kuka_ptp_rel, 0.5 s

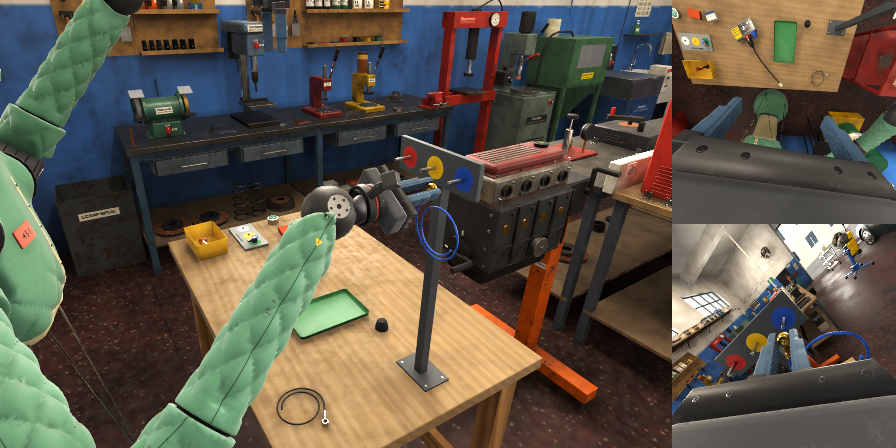R joints 51 58 -28 109 33 -40 -112, 906 -429 570, 99 17 0, 15 -85 -51, 16. L joints 143 15 -113 75 -40 98 -126, 729 -41 788, 0 0 -100, 0 -100 0, 110. Torso joints 719. Camera 489 -1062 865, 32 84 -44, 94 -35 0

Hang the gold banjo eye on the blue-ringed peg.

R: PTP_REL {A1 1.48, A2 -1.95, A3 -1.25, A4 -2.27, A5 -0.76, A6 0.61, A7 -0.99}
R: GRIP(0.3)
